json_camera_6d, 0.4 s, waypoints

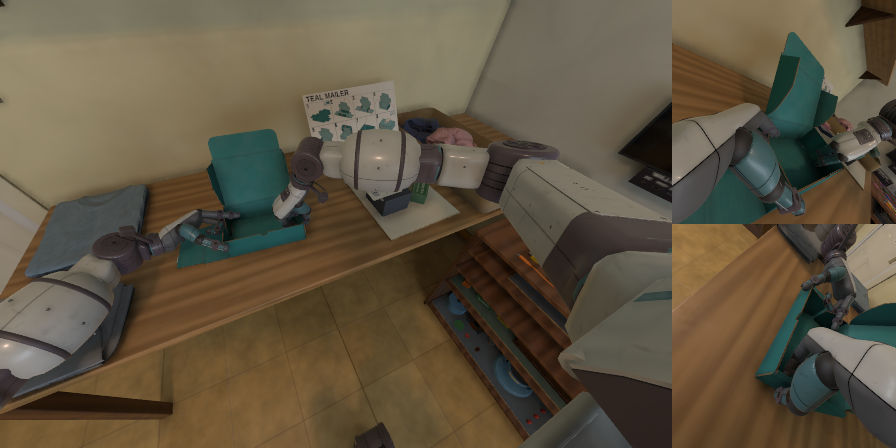R -119 -6 744, 22 45 87, -94 34 6, 4, tips 22 43 152, 24 76 154, 9 57 79. L -327 20 682, 94 20 27, 4 72 -69, 76, tips 21 5 154, 21 -130 153, 8 -54 93. Base. Camera 592, 0 -66 -75
{"right": {"position": [-0.119, -0.006, 0.744], "rotation": [0.264, 0.829, -0.494, -0.939, 0.337, 0.064], "gripper": 0.004, "thumb": [0.022, 0.043, 0.152], "index": [0.024, 0.076, 0.154], "middle": [0.009, 0.057, 0.079]}, "left": {"position": [-0.327, 0.020, 0.682], "rotation": [0.333, -0.661, -0.672, 0.043, 0.723, -0.690], "gripper": 0.076, "thumb": [0.021, 0.005, 0.154], "index": [0.021, -0.130, 0.153], "middle": [0.008, -0.054, 0.093]}, "base": [0.000, 0.000, 0.000]}

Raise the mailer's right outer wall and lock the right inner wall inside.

{"right": {"position": [-0.123, -0.006, 0.745], "rotation": [0.262, 0.824, -0.503, -0.854, 0.441, 0.277], "gripper": 0.000, "thumb": [0.022, 0.043, 0.152], "index": [0.023, 0.081, 0.154], "middle": [0.009, 0.054, 0.092]}, "left": {"position": [-0.329, 0.030, 0.694], "rotation": [0.300, -0.714, -0.633, 0.054, 0.675, -0.736], "gripper": 0.061, "thumb": [0.022, -0.002, 0.155], "index": [0.010, -0.131, 0.148], "middle": [0.008, -0.056, 0.095]}, "base": [0.000, 0.000, 0.000]}
